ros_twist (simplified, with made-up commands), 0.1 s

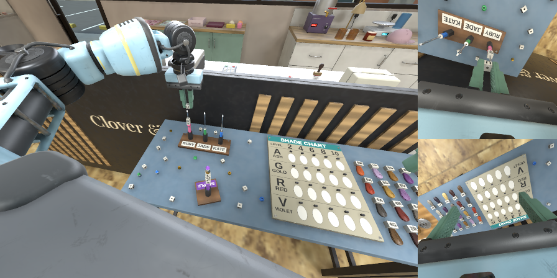R 399 -280 1180, 0 0 -100, 0 100 0, 110. L 559 284 1058, 0 -1 -100, -24 97 -1, 14. Base. Head 22 47. Camera 146 30 1387, 63 26 -73, 38 -92 0

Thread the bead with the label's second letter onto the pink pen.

right_twist: {linear: {x: 0.000, y: 0.000, z: 0.000}, angular: {x: 0.00, y: 0.00, z: 0.00}}
right_gripper: {position: 0.110}
left_twist: {linear: {x: 0.019, y: 0.036, z: -0.016}, angular: {x: 0.01, y: -0.03, z: -0.03}}
left_gripper: {position: 0.010}
cmd_vel: {linear: {x: 0.000, y: 0.000}, angular: {z: 0.00}}
head: {pan: 0.00, tilt: 0.00}
